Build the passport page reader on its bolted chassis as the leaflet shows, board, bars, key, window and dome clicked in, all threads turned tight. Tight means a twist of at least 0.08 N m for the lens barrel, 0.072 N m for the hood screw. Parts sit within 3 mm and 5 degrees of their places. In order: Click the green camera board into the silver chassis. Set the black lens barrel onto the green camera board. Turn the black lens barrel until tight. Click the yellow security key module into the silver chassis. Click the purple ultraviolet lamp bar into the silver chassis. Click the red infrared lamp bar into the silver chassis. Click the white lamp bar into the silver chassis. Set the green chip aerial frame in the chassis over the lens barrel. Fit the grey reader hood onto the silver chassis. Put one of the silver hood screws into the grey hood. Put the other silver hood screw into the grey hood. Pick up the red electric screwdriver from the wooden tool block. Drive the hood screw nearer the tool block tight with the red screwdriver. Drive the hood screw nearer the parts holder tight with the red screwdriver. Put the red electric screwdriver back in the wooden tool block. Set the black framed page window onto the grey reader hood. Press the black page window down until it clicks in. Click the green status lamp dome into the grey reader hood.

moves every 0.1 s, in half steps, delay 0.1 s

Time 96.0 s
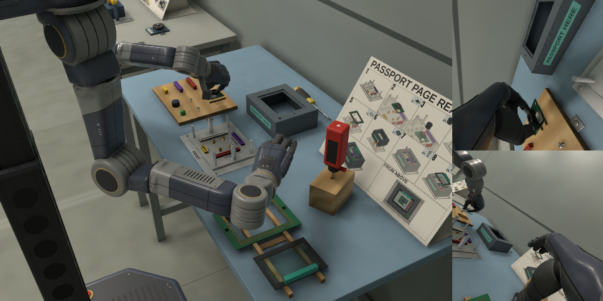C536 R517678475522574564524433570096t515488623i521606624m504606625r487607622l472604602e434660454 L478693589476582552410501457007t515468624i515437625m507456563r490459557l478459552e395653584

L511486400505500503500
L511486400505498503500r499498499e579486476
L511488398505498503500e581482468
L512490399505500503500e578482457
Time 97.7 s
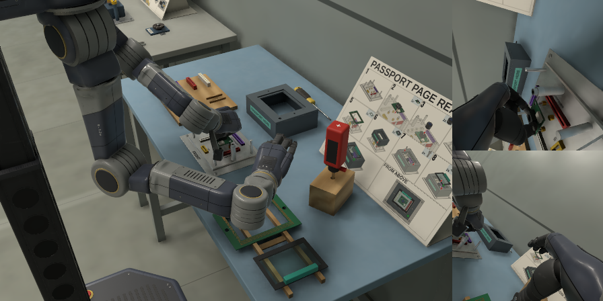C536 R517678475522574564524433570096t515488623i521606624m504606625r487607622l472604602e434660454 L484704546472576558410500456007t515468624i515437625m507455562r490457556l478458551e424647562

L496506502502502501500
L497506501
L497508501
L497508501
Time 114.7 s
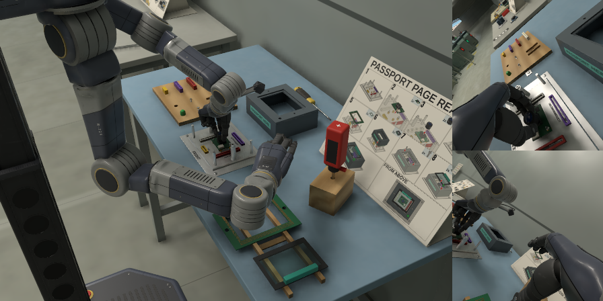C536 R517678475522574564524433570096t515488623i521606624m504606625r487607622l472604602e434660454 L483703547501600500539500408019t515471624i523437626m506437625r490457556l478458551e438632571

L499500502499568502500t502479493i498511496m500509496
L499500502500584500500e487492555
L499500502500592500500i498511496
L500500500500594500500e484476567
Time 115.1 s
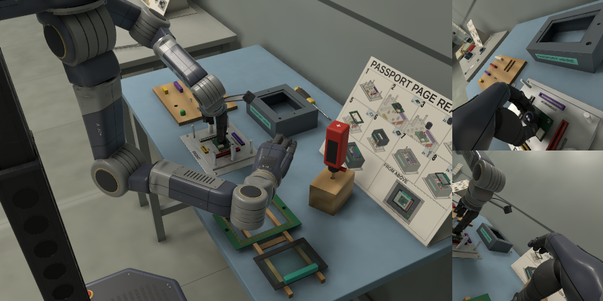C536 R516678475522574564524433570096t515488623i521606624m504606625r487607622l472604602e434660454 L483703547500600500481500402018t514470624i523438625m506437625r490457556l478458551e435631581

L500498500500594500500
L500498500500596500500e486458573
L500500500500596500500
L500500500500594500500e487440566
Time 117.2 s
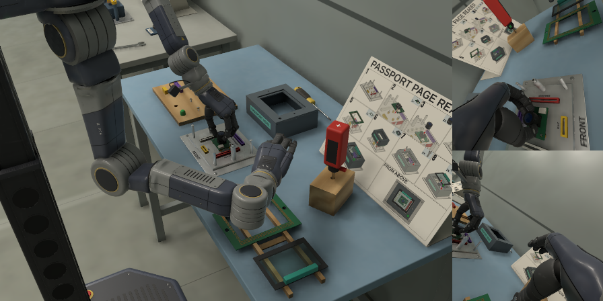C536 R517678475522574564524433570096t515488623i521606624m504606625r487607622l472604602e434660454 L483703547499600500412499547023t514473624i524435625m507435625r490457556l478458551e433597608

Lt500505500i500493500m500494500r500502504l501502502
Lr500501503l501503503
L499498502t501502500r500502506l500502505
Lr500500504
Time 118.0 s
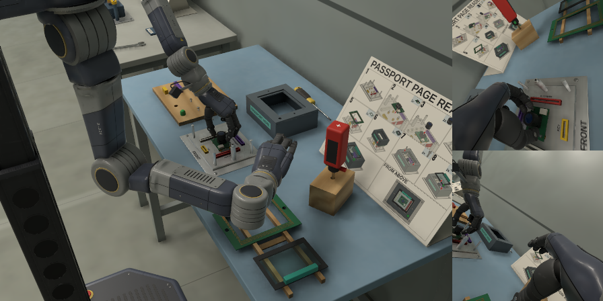C536 R517678475522574564524433570096t515488623i521606624m504606625r487607622l472604602e434660454 L484703547500600500405499531034t515478624i524428625m507429625r490459564l479461558e432601608

L498498499500408500500l500500502e484582484
L497500501500398500500r500501501e496586463
L497500501501396498500r500501501e507582444
L498500499501396498500
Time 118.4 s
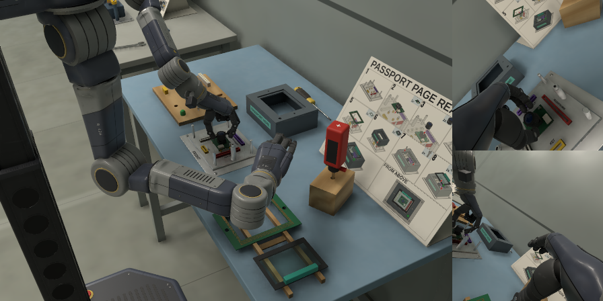C536 R516678475522574564524433570096t515488623i521606624m504606625r487607622l472604602e434660454 L484703547500600500408500460035t515478624i524428625m507429625r490460566l479461560e430618602

L498500499500396500500e517566422
L496502500502396501500
L496500500502396501500e521540415
L496500500500396500500
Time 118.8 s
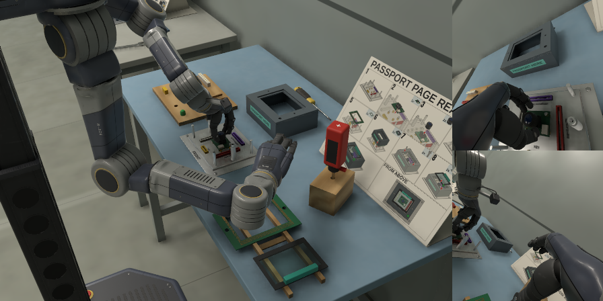C536 R517678475522574564524433570096t515488623i521606624m504606625r487607622l472604602e434660454 L484703547500600500463500407035t515478624i524428625m507429625r490460566l479461560e434630585

L497500501500398500500e521518424
L496500500500398500500
L497498501500402500500
L496500500500420500500e520492454
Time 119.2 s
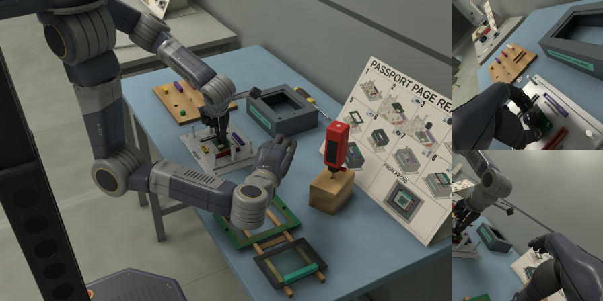C536 R517678475522574564524433570096t515488623i521606624m504606625r487607622l472604602e434660454 L483703547500600500538500408035t515478624i524428625m507429625r490460566l479461560e438633570

L497500501500442500500
L499498502500468500500
hold
hold
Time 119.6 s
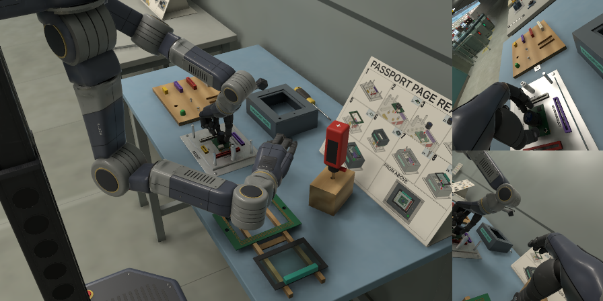C536 R517678475522574564524433570096t515488623i521606624m504606625r487607622l472604602e434660454 L483703547499600500562501422035t515478624i524428625m507429625r490460566l479461560e440632566

Lt500495500i500504500m500504500
Lt500488500i500512500m500512500
Lt500488500i500512500m500512500
Lt500496499i500502499m500501499
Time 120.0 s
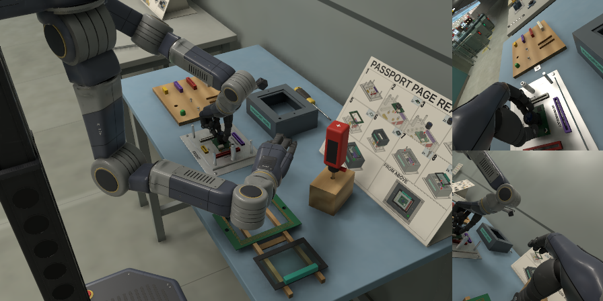C536 R517678475522574564524433570096t515488623i521606624m504606625r487607622l472604602e434660454 L483703547499600500562501422020t515471625i524436626m507436626r490460566l479461560e440632566

Lt501490496i499502498m499502497r500500498l500500498
Lt502482493i498506497m499506496r500500497l501500497
L496498502501504498500t502480493i498509497m499509496r500500497
L496498502501520498500m500509497r500500497l501499497
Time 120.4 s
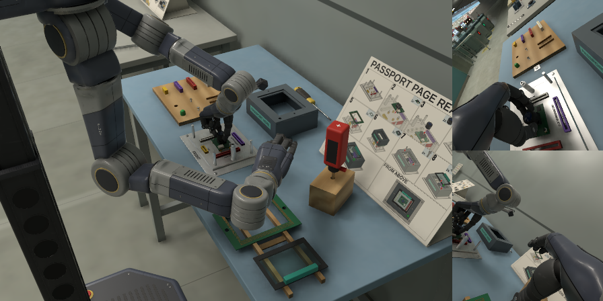C536 R517679475522574564524433570096t515488623i521606624m504606625r487607622l472604602e434660454 L483703546500600500561500421018t515469624i523436625m506436624r490460563l479461557e439632566

L496496502500540500500i499509497r500500497
L496496502500564500500r500500497l500500498
L498498503500584500500t501481494r500500497l500500498e486500548
L498498503500592500500
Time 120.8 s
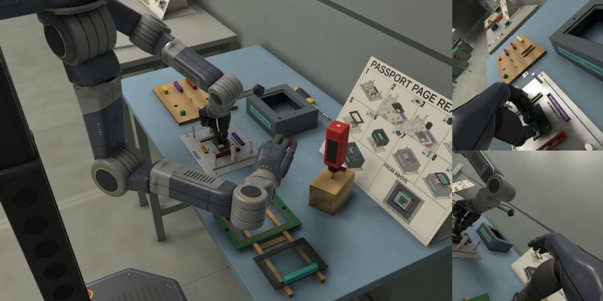C536 R517678475522574564524433570096t515488623i521606624m504606625r487607622l472604602e434660454 L483703547500600500520500402018t515470624i524436625m506437624r491460560l479461554e437633573

L499496502500592500500r500499497l500499498e484490564
L499498502500592500500
L501498503501594498500e484472572
L501496503501594498500r499499499l500499499
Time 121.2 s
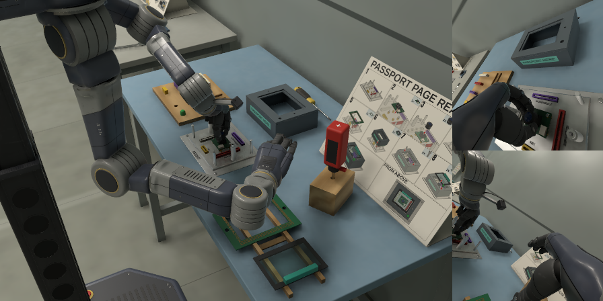C536 R517678475522574564524433570096t515488623i521606624m504606625r487607622l472604602e434660454 L483703547500600500452500413018t515470624i524436624m506437624r491459557l479460552e433630587

L501498503500594500500e486450573
L502498501500592500500
L502496501500592500500i499508498r500498499l500499499e488434565
L502496501498594499500e493428556
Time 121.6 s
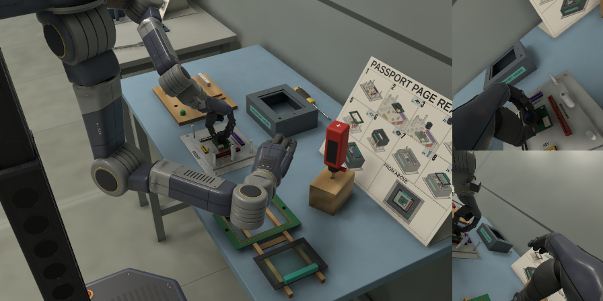C536 R517678475522574564524433570096t515488623i521606624m504606625r487607622l472604602e434660454 L483703547500600501406500465018t515470624i524436625m506437624r490458556l478458551e429618602

L503498499498594499500
L501498498498594499500e511416529
L501498498497590501500
L501498498499574502500
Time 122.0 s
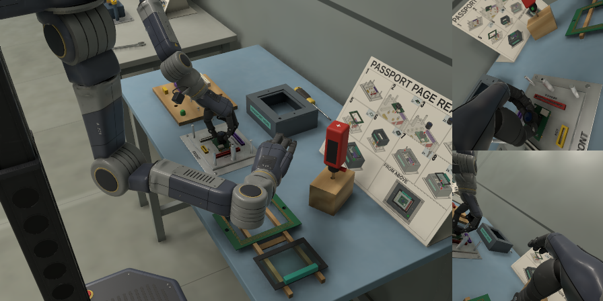C536 R516678475522574564524433570096t515488623i521606624m504606625r487607622l472604602e434660454 L483703547500600501406500534018t515469624i524436625m506437624r490457556l478458551e431601609

L501496498500552500500
L499496497498528499500
hold
hold
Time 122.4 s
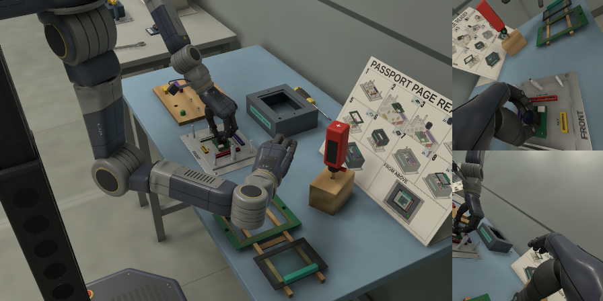C536 R517678475522574564524433570096t515488623i521606624m504606625r487607622l472604602e434660454 L483703547500600500417500556018t515470624i524436625m506437625r490457556l478458551e434595608

Lt501485496i499506499m500506498
Lt500495499i500502500m500502500
L499498497t500501500i500499500m500499500
Lt500502500i500498500m500498500
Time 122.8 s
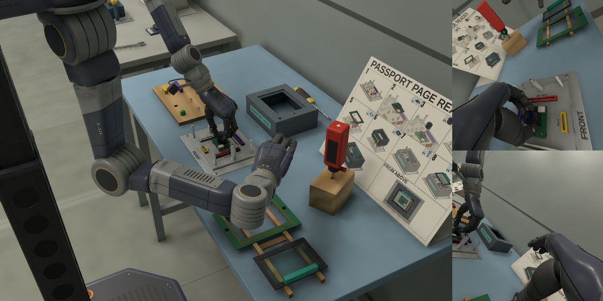C536 R517678475522574564524433570096t515488623i521606624m504606625r487607622l472604602e434660454 L483703547500600500417500556020t515471624i524436625m506436625r490457556l478458551e434595608

Lt500502500i500496500m500496500
Lt500503500i500495500m500496500
Lt501505500i500495500m500495500r500502504l500502503
Lm500496500r500501503l500501503
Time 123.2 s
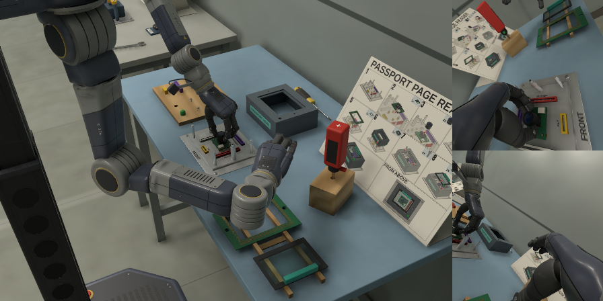C536 R517678475522574564524433570096t515488623i521606624m504606625r487607622l472604602e434660454 L483703546500600500417500556030t515476624i524431625m506431625r490457557l478458551e434595608

Lt500503500i500498500r500502506l501502505
Lr500501504l501501503
L499498502500496500500r500500504
L499498502500478500500r500500502l501501503
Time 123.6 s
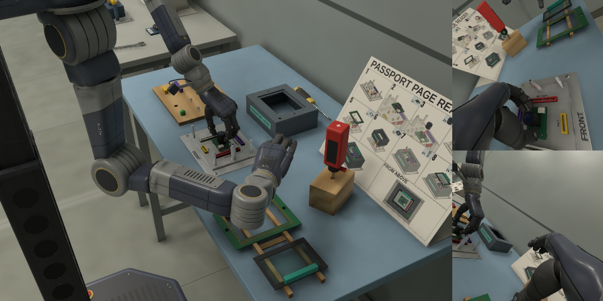C536 R517678475522574564524433570096t515488623i521606624m504606625r487607622l472604602e434660454 L483703547500600500416500555035t515478624i524429625m506429625r490459563l479460556e434595608

L498500499500454500500r500500502e481538510
L498500499500426500500r500500502l500500502e475566504
L498500499501404498500r500500502l500500501e475588490
L497498501501394498500r500501501l500500501
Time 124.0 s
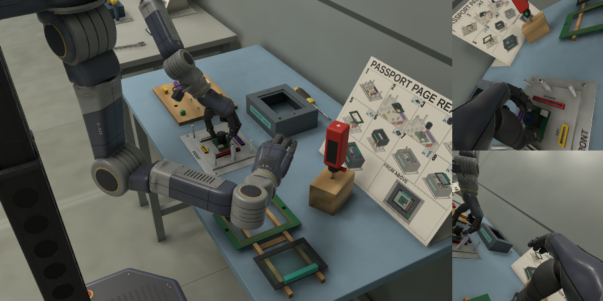C536 R517678475522574564524433570096t515488623i521606624m504606625r487607622l472604602e434660454 L484703547500600500400500506035t515478624i524429625m506429625r490459565l479461559e429608608

L497498501500392500500r500501501e501590447
L500500500500392500500
L500500500503392499500e517570419
L496502500502392501500
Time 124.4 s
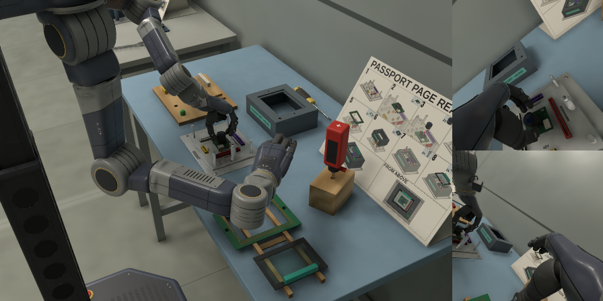C536 R517678475522574564524433570096t515488623i521606624m504606625r487607622l472604602e434660454 L484703547500600500427500432035t515478624i524429625m506429625r490460566l479461559e430626595

L496500500500392500500e523544412
L496500500500392500500
L497500501502394501500e527518418
L496500500502394501500
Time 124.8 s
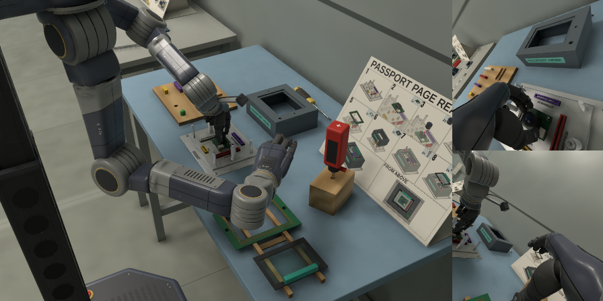C536 R517678475522574564524433570096t515488623i521606624m504606625r487607622l472604602e434660454 L483703547500600500499500400035t515478624i524429625m506429625r490460566l479461559e434634577

L497498501501398498500
L497500501500416500500e520490454
L497498501500440500500
L497498501501468498500
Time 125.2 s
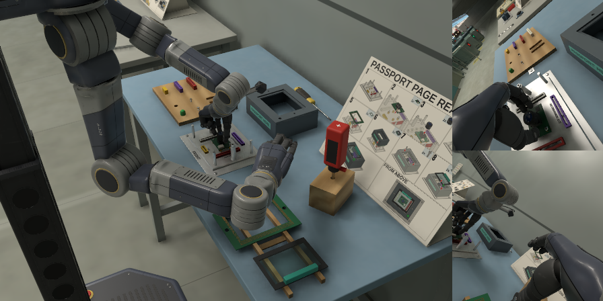C536 R517678475522574564524433570096t515488623i521606624m504606625r487607622l472604602e434660454 L483703547499600501558501419035t515478624i524429625m506429625r490460566l479461559e439633566

hold
L497498501498500499500
hold
hold
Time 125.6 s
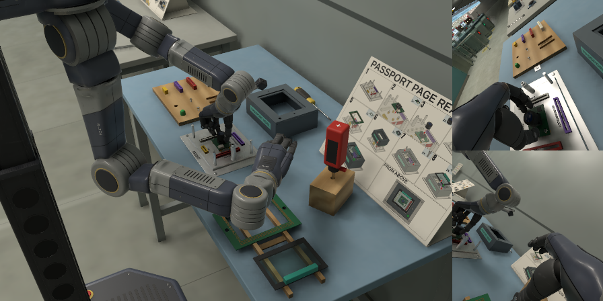C536 R517678475522574564524433570096t515488623i521606624m504606625r487607622l472604602e434660454 L483703547500600500562500422035t515478624i524429625m506429625r490460566l479461559e439633566

Lt500495500i500504500m500504500
Lt500488500i500512500m500511500
Lt500488500i500512500m500511500
Lt500497499i499501499m500501499
Lt501490496i498502498m500502498r500500498l500499499
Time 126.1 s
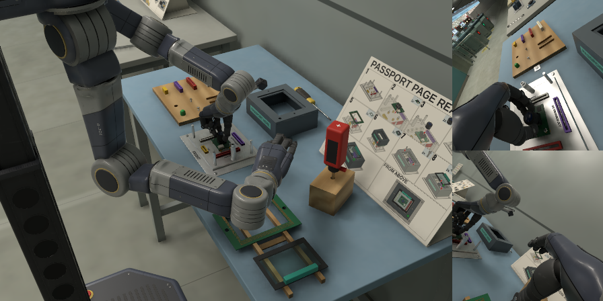C536 R517678475522574564524433570096t515488623i521606624m504606625r487607622l472604602e434660454 L483703547500600500562500421020t515471625i525437626m506437626r490460566l479461559e439633566

Lt502482493i498506497m499506496r500500497l501500497
L497498501500502500500t502480493i499509497m499508497r500500497l501500497
L496498502500518500500t502481494i499510497m500508497r500500497l501500497
L496498502500538500500r500500497
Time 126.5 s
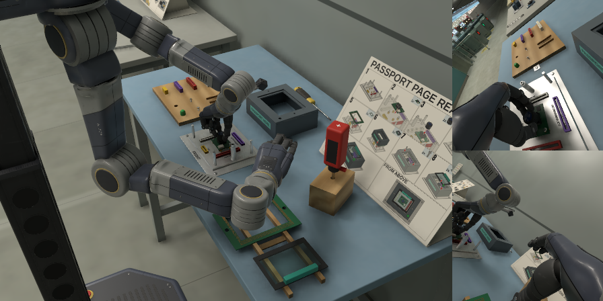C536 R517678475522574564524433570096t515488623i521606624m504606625r487607622l472604602e434660454 L483703546500600500560500420018t515469623i524436625m506436624r490460563l479461557e438633566

L498498503500560500500r500500497l500500498
L498498503500576500500r500500497l500500498e487502543
L499498502501584498500
L501498503501586498500r500499497l500499498e483494557
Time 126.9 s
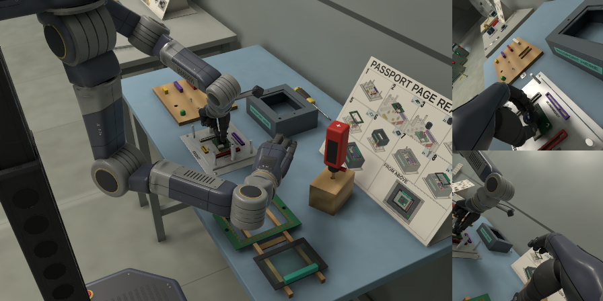C536 R517678475522574564524433570096t515488623i521606624m504606625r487607622l472604602e434660454 L483703547500600500516500401018t515470624i524436625m506437624r490460559l479461554e435634575

L501498503500586500500
L501498503500586500500e483480566
L501498503500586500500r499499499l500499499
L502498501500586500500e483462569
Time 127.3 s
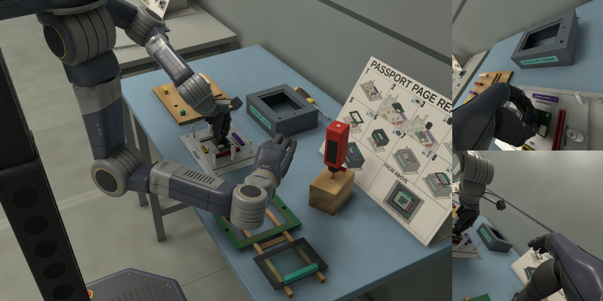C536 R517678475522574564524433570096t515488623i521606624m504606625r487607622l472604602e434660454 L483703547500600500452500412018t514470624i524437625m506437624r490459557l479460552e431631589

L502498501500586500500
L502498501499586497500i499508498r500498499l500499499e487446566
L502498501498586499500
L503498499500586500500e497430554
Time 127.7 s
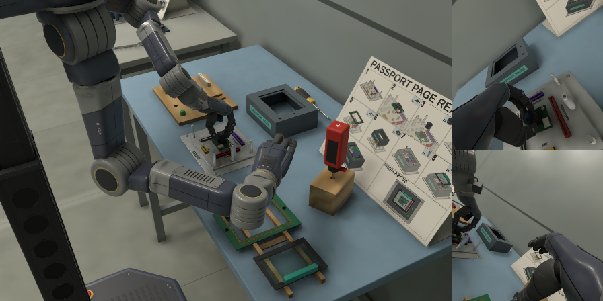C536 R516678475522574564524433570096t515488623i521606624m504606625r487607622l472604602e434660454 L483703547500600501409500459018t515470624i524437625m506437624r490458556l478458551e427620603

L503498499500586500500
L501498498498586499500e511420529
L501498498497586501500
L501498498499584502500
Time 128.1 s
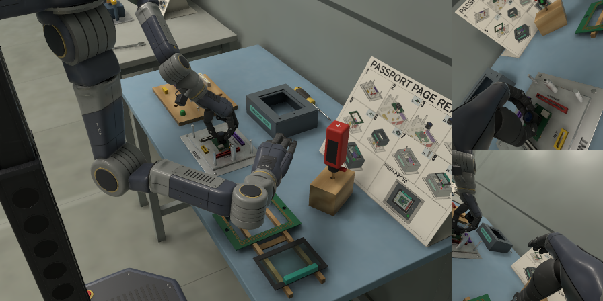C536 R517678475522574564524433570096t515488623i521606624m504606625r487607622l472604602e434659454 L483703547500600501403500523018t515470624i524436625m506437624r490457556l478458551e430603609

L501498498498568499500
L499498497498548499500
L499496497500526500500
hold
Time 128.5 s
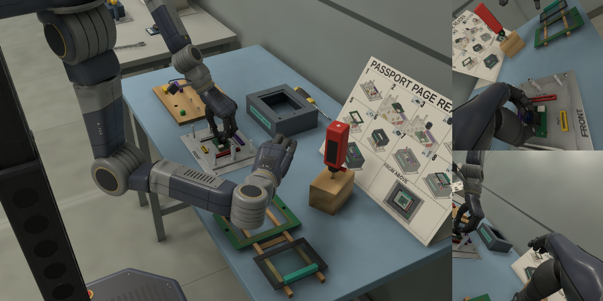C536 R517678475522574564524433570096t515488623i521606624m504606625r487607622l472604602e434660454 L483703547500600501423500563018t515470624i524436625m506437624r490457556l478458551e435593606

hold
L499498497t501485496i499507498m499505498
Lt500495499i500502500m500502500
Lt500501500i500499500m500499500
Lt500502500i500498500m501498500
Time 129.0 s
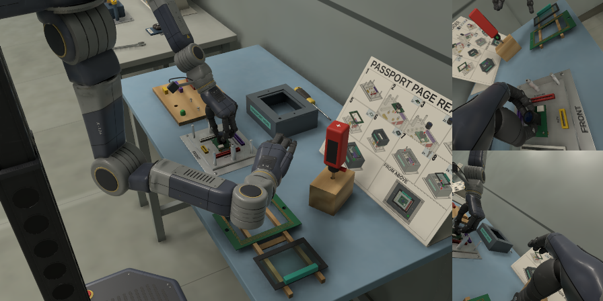C536 R517678475522574564524433570096t515488623i521606624m504606625r487607622l472604602e434660454 L483703547500600501423500564020t515472624i524436625m506436625r490457556l478458551e436593606

Lt500502500i500496500m500496500
Lt500503500i500495500m500495500
Lt501505500i500495500m500495500r500502504l500502504
Lt501505500r500501504l500501503
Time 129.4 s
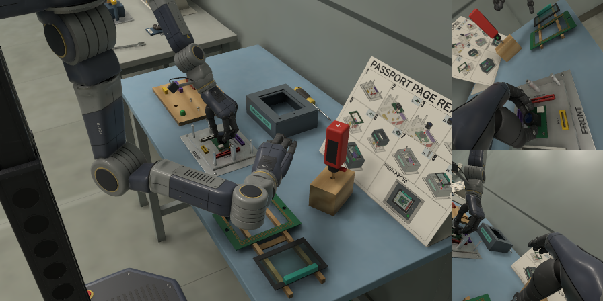C536 R517678475522574564524433570096t515488623i521606624m504606625r487607622l472604602e434660454 L483703547500600501423500564030t515476624i524431625m506431624r490458557l478459552e436593606

Lt500503500i499498500m500498501r500502507l501502505
Lt500501500l500500503
L497498501500496500500m500499500r500501505l500500503
L497498501500480500500i500499500m500499500r500500502l500500502
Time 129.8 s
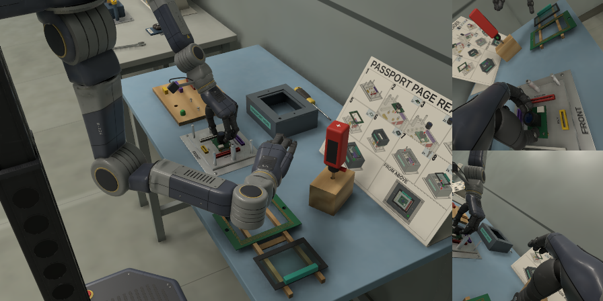C536 R517678475522574564524433570096t515488623i521606624m504606625r487607622l472604602e434660454 L483703547500600501423500563035t515478624i523429625m507429625r490460564l478460557e435593606

L498500499498458499500r500500502
L498500499498432499500l501500501e464564518
L497500501500412500500
L500498500500404500500l500500501e471594486
